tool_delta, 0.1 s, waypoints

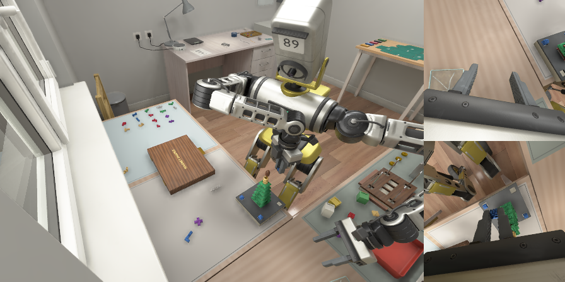R 251 593 521, 0 100 1, 30 1 -95, 13. L 333 675 260, -70 71 -1, -2 0 100, 60. Base. Camera 759, 0 66 75, 100 0 0

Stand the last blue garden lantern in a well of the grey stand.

R521527530499500487494 L501501500499500500500 B500500500
